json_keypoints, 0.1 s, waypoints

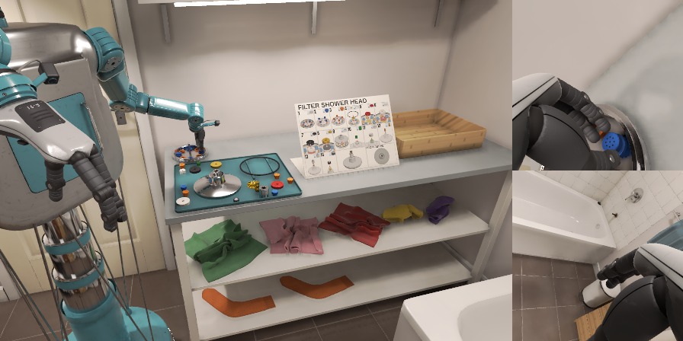R 524 -216 1229, 0 0 -100, 100 0 0, 96, tips 15 -12 123, 21 106 124, 4 106 125. L -20 699 836, 0 0 -100, 70 -71 0, 20, tips 15 -30 124, 23 -66 125, 5 -64 124. Base. Camera 898 -427 1465, -43 77 -47, 88 48 -3
{"right": {"points": [524.1, -216.2, 1349.0, 466.0, -216.0, 1229.1, 582.0, -216.0, 1229.0], "thumb": [15.0, -12.0, 123.1], "index": [21.2, 105.6, 124.3], "middle": [4.0, 106.3, 125.3]}, "left": {"points": [-20.9, 698.9, 955.7, -6.4, 684.4, 835.8, -34.6, 712.8, 835.6], "thumb": [15.4, -29.6, 123.8], "index": [23.0, -65.7, 124.9], "middle": [5.3, -63.7, 123.7]}, "base": [0.0, 0.0, 0.000]}

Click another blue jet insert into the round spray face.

{"right": {"points": [523.5, -215.9, 1348.2, 465.5, -216.0, 1228.2, 581.5, -215.9, 1228.2]}, "left": {"points": [-13.6, 693.2, 960.7, 1.0, 678.0, 840.7, -29.1, 708.2, 840.7], "thumb": [15.4, -27.6, 123.8], "index": [24.0, -65.7, 124.9], "middle": [6.3, -65.7, 124.7]}, "base": [-0.2, 0.1, -0.001]}
